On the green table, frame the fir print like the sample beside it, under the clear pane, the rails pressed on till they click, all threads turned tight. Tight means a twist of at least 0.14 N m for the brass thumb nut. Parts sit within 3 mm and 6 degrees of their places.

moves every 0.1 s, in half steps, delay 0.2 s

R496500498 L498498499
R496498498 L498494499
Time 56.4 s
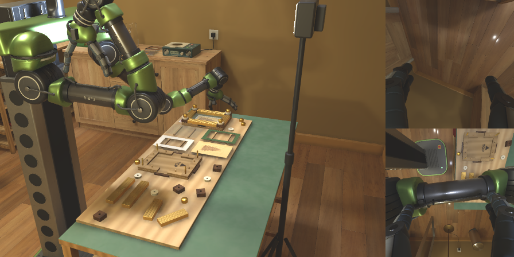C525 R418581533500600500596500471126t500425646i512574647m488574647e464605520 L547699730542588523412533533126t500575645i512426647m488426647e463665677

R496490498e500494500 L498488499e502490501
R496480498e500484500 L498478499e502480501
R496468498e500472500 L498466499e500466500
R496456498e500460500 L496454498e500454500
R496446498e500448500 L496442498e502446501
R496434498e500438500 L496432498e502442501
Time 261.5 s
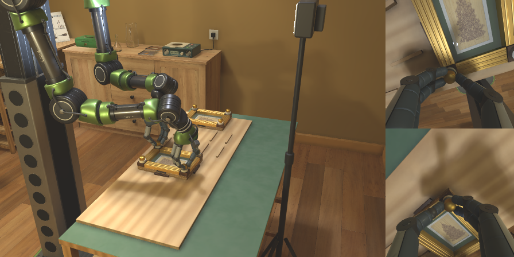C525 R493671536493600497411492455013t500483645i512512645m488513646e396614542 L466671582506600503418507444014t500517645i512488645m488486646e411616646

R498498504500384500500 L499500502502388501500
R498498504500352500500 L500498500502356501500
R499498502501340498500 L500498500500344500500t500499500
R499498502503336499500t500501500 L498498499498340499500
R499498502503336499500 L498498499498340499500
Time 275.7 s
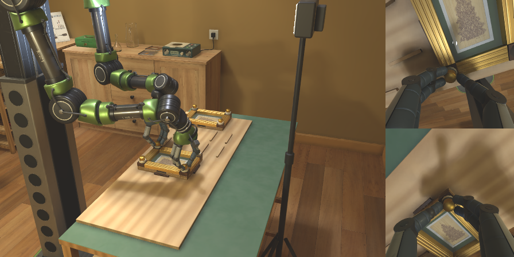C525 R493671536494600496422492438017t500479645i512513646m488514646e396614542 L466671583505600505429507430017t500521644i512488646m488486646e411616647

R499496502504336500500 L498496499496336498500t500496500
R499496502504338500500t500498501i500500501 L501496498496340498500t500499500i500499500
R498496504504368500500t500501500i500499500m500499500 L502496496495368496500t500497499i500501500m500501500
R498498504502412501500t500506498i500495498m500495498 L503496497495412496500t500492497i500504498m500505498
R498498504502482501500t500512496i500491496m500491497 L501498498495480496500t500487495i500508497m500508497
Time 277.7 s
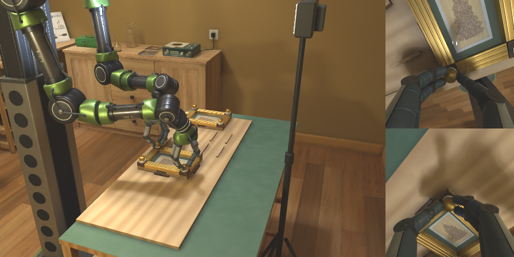C525 R493671536494600496418493443017t500479644i512513646m488514646e396614542 L466671583505600505426507433017t500521645i512487646m488487646e411616647

R499498502503334499500 L498498499498338499500
R499498502504338500500 L500498500496342498500
R499496502504356500500t500503501i500502501m500500501 L501496498496360498500i500499501
R498496504504398502500t500500501i500500501m500501500 L499496497494400498500t500495499i500502500m500504499
R498496504502458501500t500504499i500496499m500497499 L499496497496460498500t500490497i500506498m500507498
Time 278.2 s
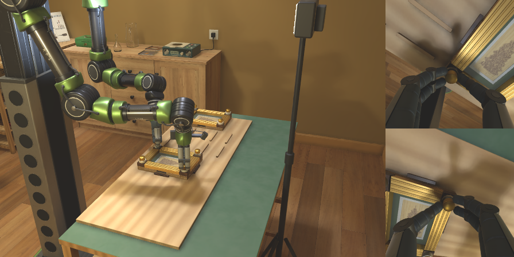C525 R493671536501600493512493401018t500479644i512514646m488513646e409610539 L466671583498600508522508403018t500522645i512488645m488487646e402616655

R499498502500532500500t500510496i500490497m500491497 L496498498498532499500t500490496m500508497
R499498502500592500500t500506498i500494498m500494499 L496498498501590498500t500493498m500507498
R500498500500634500500t500505498i500495498m500494498 L496498498501630498500i500504499
R500498500500654500500t500506498i500495498m500494498 L496498498498650499500
R499498502500662500500t500507498 L496498500497658501500
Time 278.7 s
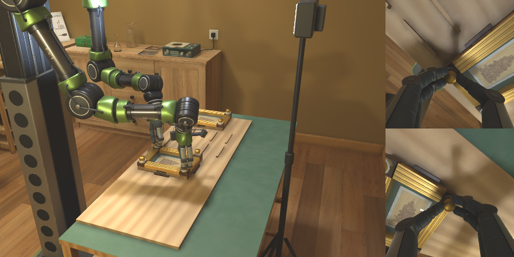C525 R493671536501600494516493402014t500482644i512512646m488512646e412608538 L466671583498600507526507404013t500519644i512489645m488488646e400616657

R499498502501664498500i500495498m500494498 L496498500497662501500t500491497m500507497
R499498502501666498500t500509497i500494498m500493498 L496498500497664501500t500490496i500505498
R500498500502654496500t500510497i500493498m500491497 L496498500499652502500t500489496i500506498m500508497
R501496503502612496500 L495498502498610504500i500507497
Rt500511496
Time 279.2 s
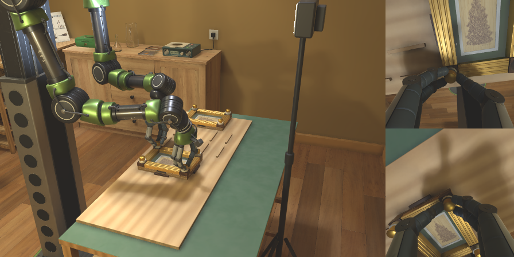C525 R493671536493600496421492439013t500481644i512511646m488512646e399613541 L466671583506600504430507429013t500519644i512489646m488489646e408616649

Ri500493497 L497498503t500492497i500506498m500507497
L497498501502508501500t500491497i500508497m500509496
hold
hold
R500498500500504500500t500507498i500494498m500493497 L499498502500502500500t500494498i500506498m500506498
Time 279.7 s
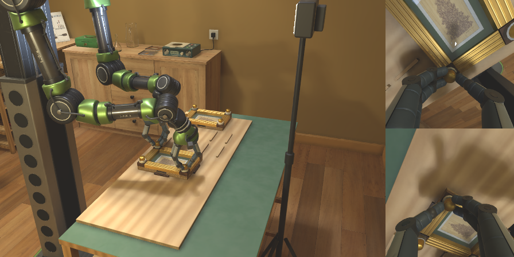C525 R493671536494600499404494472012t500482644i512512646m488512646e394614543 L466671582505600502408506460012t500518644i512488646m488488646e413616645

R500498500500498500500t500502499i500498499m500498499 L499498502500496500500t500498499i500502499m500502499
R499498502500458500500t500499500i500501500m500501500 L499498502500456500500t500501500i500499500m500499500
R499498502500406500500t500498500i500502500m500502500 L497500501501408498500t500501500i500498500m500498500
R498498504500364500500m500501500 L497500501500368500500
R498500504501344498500 L498498499500348500500
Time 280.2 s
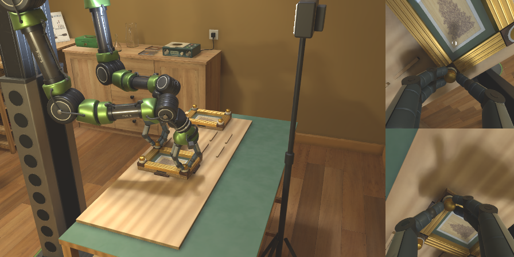C525 R493671536494600498407493465015t500481644i512513647m488514646e395614543 L466671582505600503412506452015t500520644i512487646m488487646e413616645

R498498504503336499500 L500498500498342499500
R499498502503336499500 L500498500498340499500
R499498502503336499500 L500498500498340499500
R499498502503344499500t500498501 L500498500496348498500t500502501i500501501m500501501
R498496504504380502500t500503500i500497499m500497499 L499498497496384498500t500499500i500501500m500502500
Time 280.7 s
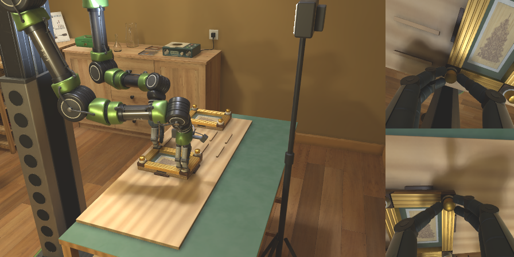C525 R493671536498600493482493402018t500480644i512514646m488514646e405611539 L466671583500600508493507401017t500521645i512486646m488486646e404616653

R497496503t500508498i500493498m500493498 Lt500494498i500505498m500505498
R497498503502504501500t500512496i500490497m500490497 L497498497498504499500t500488496i500508497m500509496
R499498502500570500500m500491497 L496498498499568497500t500493498i500505498m500507497
R500498500500620500500t500510496i500491497m500490496 L496498498501618498500t500496499i500503499m500506498
R500498500500648500500i500492497 L496496500498644499500t500495499i500503499m500507498
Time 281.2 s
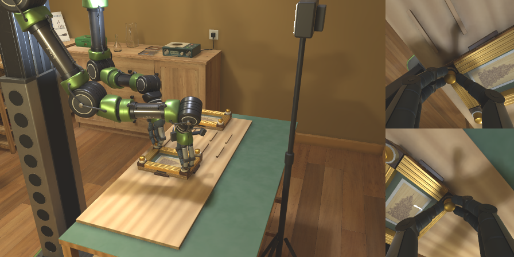C525 R494671536502600494537494407013t500482644i512511646m488513646e414607538 L466671583497600505545506411013t500518644i512489645m488487646e400616658

R499498502500660500500m500490496 L496496500497656501500t500494498m500506498
R499498502501664498500 L496498500497662501500t500492498i500505499m500506498
R499498502501666498500 L498498499497664501500t500491497i500505498
R499498502501664498500t500509497i500494498m500491497 L498496499497662501500t500493498m500504499
R501496503502632496500t500504499i500497499m500496499 L497496501499630502500t500497499i500502499m500502499
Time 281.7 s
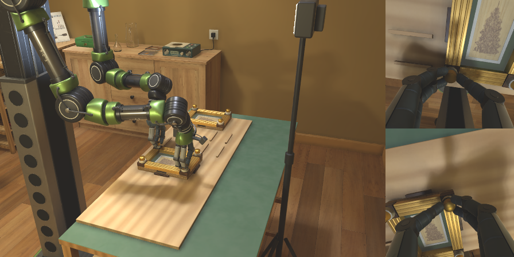C525 R494671536496600494453492412012t500482644i512510646m488512646e403612540 L466671583503600506464507407013t500519645i512489646m488489646e405616652

R501496503500586496500t500499500i500501500m500501500 L497496501499584502500t500501500i500499500m500500499
R501498503500508496500t500498500i500502500m500502500 L497498501499508502500t500502500i500498500m500499500
R498498504501434498500 L498498499500436500500m500499500
R497500503500378500500 L498498499500382500500
R498498504500350500500t500501500 L498498499500352500500
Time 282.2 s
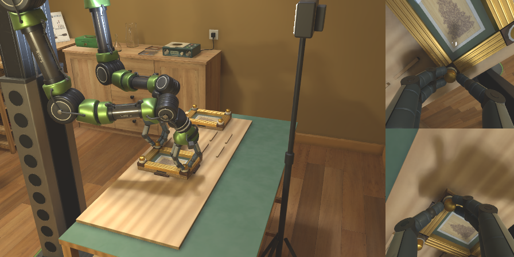C525 R494671536494600498406493467016t500480644i512513646m488515647e395614543 L466671583506600502411506455016t500520645i512486646m488487646e413616645

R498498504503338499500 L498498499499342502500
R498498504503336499500 L500498500497340501500
R499498502504336500500t500502500 L500498500498340499500
R499496502504338500500t500498501i500501500 L498498499498342499500t500502501i500499501
R499496502504368502500t500501500i500498500m500498500 L499498497496372498500t500499500i500501500m500502499
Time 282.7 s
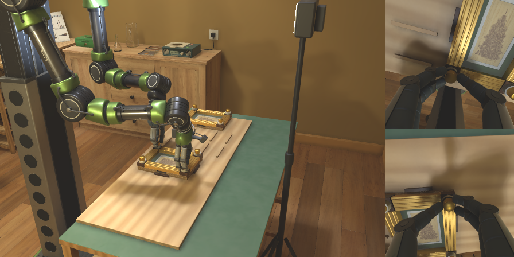C525 R493671536498600493476492403017t500480645i512513646m488514646e404611540 L466671583500600507486507401017t500521645i512487646m488487646e404616652

R498496504504412502500t500506498i500495498m500495498 L499498497496414498500t500493498i500504499m500505498
R498498504502482501500t500512496i500491497m500491497 L497498497496482498500t500488496i500509497m500509497
R499498502500552500500t500511496i500491497m500491497 L496498498498550499500t500489496i500508497m500510496
R500498500500608500500m500491497 L496498498500606500500t500494498i500504498m500508497
R500498500500642500500i500492497 L496498500498638499500i500504499
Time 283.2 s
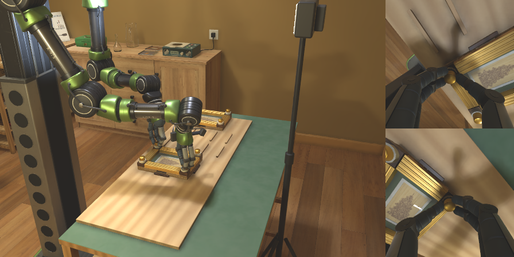C525 R494671536502600494539494408013t500482644i512511646m488513646e415607538 L466671583497600505548506412013t500518644i512489645m488487646e400616658

R500498500500656500500 L496496498498654499500i500503499m500507498
R499498502501662498500 L496496498498660499500t500493498
R499496502501664498500 L496498500497662501500t500491497i500505498m500507497
R499496502501666498500 L496498500497664501500t500493498i500504499m500506498
R499496502502644496500t500506498i500496498m500495498 L496498500498642504500t500496499i500502499m500504499
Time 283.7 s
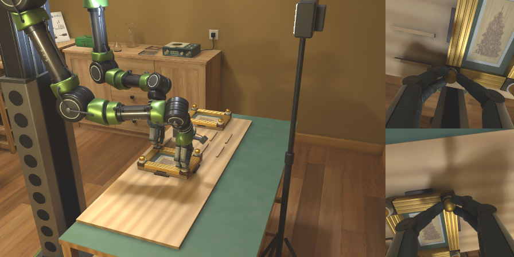C525 R494671536495600494449492414012t500482644i512510646m488512646e404612540 L466671583503600507460507409013t500519644i512489645m488489646e405616652

R501496503500602496500t500501500i500499500m500499500 L495496502499600502500t500499500i500501500m500501500
R501496503500534496500t500499500i500501500m500501500 L497496503499534502500t500502500i500499500m500499500
R499498502501456498500t500498500i500501500m500501500 L497498501500458500500i500499500
R498498504500394500500 L500498500500396500500
R498498504500356500500 L500500500500358500500
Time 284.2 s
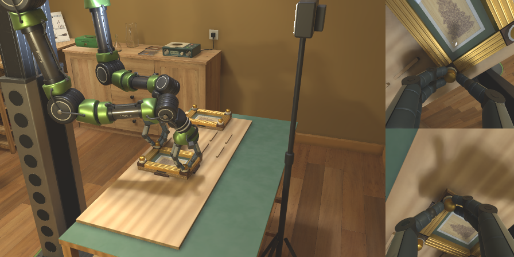C525 R494671536494600498405494469015t500481644i512512646m488514647e394614543 L466671583506600502410506457016t500520645i512487646m488487647e413616645

R498498504501340498500 L500498500499342502500i500501499
R499498502503336499500t500501500 L498498499497338501500
R499498502504334500500 L498498499498338499500
R499498502504338500500i500499499 L498498499498340499500t500499500
R498496504504356502500t500500501i500499500m500499500 L501498498496360498500t500501501i500498501
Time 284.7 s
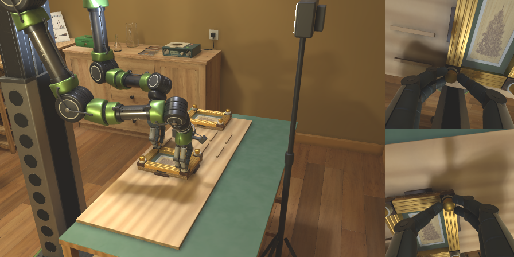C525 R493671536498600493469492405017t500479645i512513646m488514646e403612540 L466671583501600507480507402017t500521644i512488645m488487646e405616652

R498496504502398501500t500505499i500496499m500495499 L502496496494402498500t500496499i500502500m500504499
R498496504502458501500t500510497i500493498m500492497 L499496497497460497500t500490497i500506498m500508497
R499498502502532501500 L496498498499532497500t500489496i500508497m500510496
R499498502500592500500t500509497i500492497m500492497 L496498498501590498500t500494498i500504498m500508497
R500498500500634500500m500491497 L496498498500630500500i500504499
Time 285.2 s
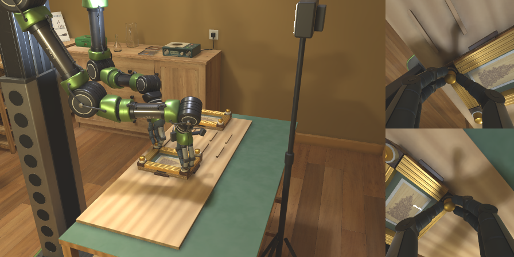C525 R494671536502600494540494409013t500482645i512512646m488513646e414607538 L466671583497600505549506413013t500519644i512489645m488487646e400616658

R499498502500654500500t500509497 L496496498497650501500
R500498500500662500500 L496498498497658501500
R499498502501664498500t500510496i500493497 L496498498497662501500t500492498m500508498
R499498502501664498500 L496498500497662501500t500491497i500505498m500508497
R499498502500654496500m500491496 L496496500497652501500t500492498i500504499m500507498
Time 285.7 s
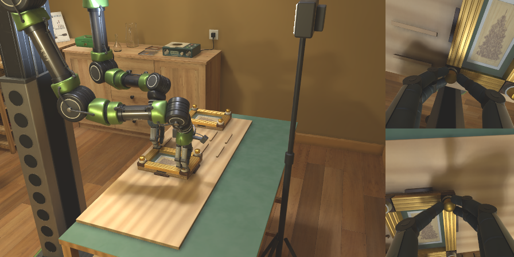C525 R494671536496600494455492411012t500482645i512510645m488512646e404611539 L466671583503600507466507406013t500519644i512490645m488489646e404616653

R501496503500612496500 L495496502498610504500t500494499i500503499m500506498
Lt500493498i500504498m500507497
L497498503501526503500t500494498i500504498m500507497
R499496502501508498500 Lt500493498i500506498m500508497
R500496500 Lt500492497m500509496
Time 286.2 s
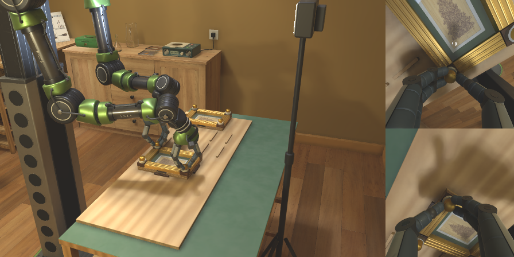C525 R494671536493600498405493471012t500482644i512511645m488512646e395614543 L466671582505600502409506459013t500519645i512489646m488488647e413616645

Lt500490496i500507497m500510496
Rt500507498i500494498m500493498 Lt500493498i500505498m500507497
R500498500500504500500t500502499i500498499m500498499 L497498501500502500500t500498499i500501499m500502499
R499498502500494500500t500499500i500501500m500501500 L497498503501492498500t500501500i500499500m500499500
R499498502500452500500t500499500i500501500m500501500 L497498501501452498500t500502500i500498500m500498500
R498498504500402500500t500499500 L497500501501402498500t500502500
